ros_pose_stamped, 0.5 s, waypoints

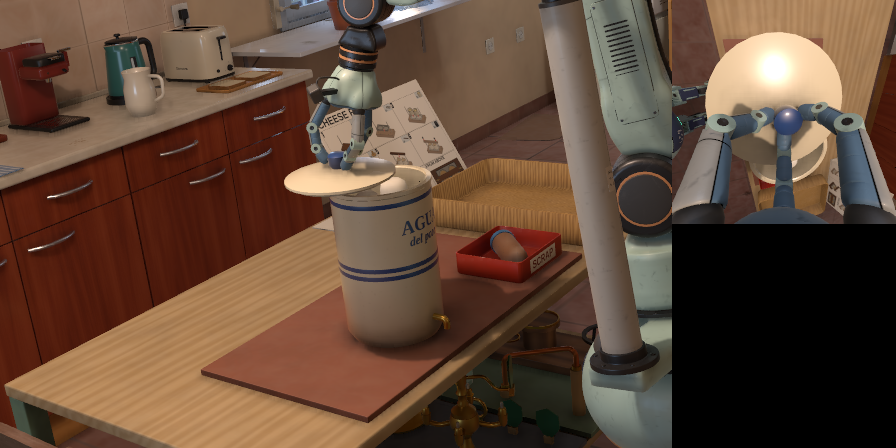R 403 187 370, 22 16 -96, 88 -46 12, 25, tips 0 -20 145, 23 13 146, -13 8 142. Base. Camera -758 1313 814, 69 -65 -32, -71 -69 -13
pose: {position: {x: 0.4033, y: 0.1868, z: 0.3698}, orientation: {x: -0.843, y: -0.519, z: -0.138, w: 0.012}}
gripper: {position: 0.0251}
thumb: {thumb_x: 0.0000, thumb_y: -0.0201, thumb_z: 0.1453}
index: {index_x: 0.0231, index_y: 0.0128, index_z: 0.1463}
middle: {middle_x: -0.0130, middle_y: 0.0078, middle_z: 0.1422}
base: {forward: 0.0000, left: 0.0000, turn_left: 0.000}

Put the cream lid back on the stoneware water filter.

pose: {position: {x: 0.4355, y: 0.0775, z: 0.3590}, orientation: {x: -0.919, y: -0.369, z: -0.137, w: -0.015}}
gripper: {position: 0.0107}
thumb: {thumb_x: 0.0000, thumb_y: -0.0018, thumb_z: 0.1362}
index: {index_x: -0.0010, index_y: -0.0081, index_z: 0.1303}
middle: {middle_x: 0.0029, middle_y: 0.0037, middle_z: 0.1332}
